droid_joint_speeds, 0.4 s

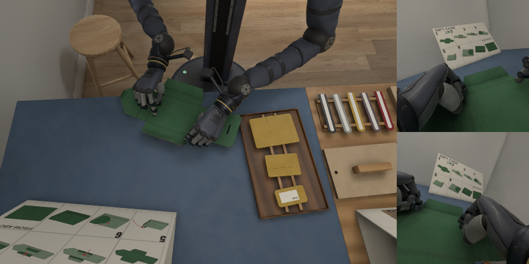R joints -12 22 -36 112 -62 -41 97, 467 -107 820, 66 23 -72, 75 -26 61, 0, tips 22 44 80, 17 48 124, 6 43 74, -10 40 66, -23 39 60. L joints 6 22 -42 100 -24 -22 73, 521 16 810, 44 -52 -74, -85 3 -52, 0, tips 21 -44 80, 17 -46 124, 6 -43 74, -10 -40 66, -22 -39 60. Torso joints 719. Base. Camera 751 107 1501, -35 -9 -93, -26 96 1

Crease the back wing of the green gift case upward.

[0.00, 0.00, -0.01, -0.09, -0.10, 0.03, 0.13, 1.00, 0.000, 0.000, 0.000, 0.000, 0.000, 0.000, 0.000, 0.000, 0.000, 0.000, 0.000, 0.000, 0.000, 0.000, 0.000, 0.01, 0.00, 0.00, 0.00, 0.00, 0.00, 0.00, 1.00, 0.000, 0.000, 0.000, 0.000, -0.006, 0.003, 0.000, 0.000, 0.000, 0.000, 0.000, 0.000, 0.000, 0.000, 0.000, -0.001, 0.000, 0.000, 0.000]
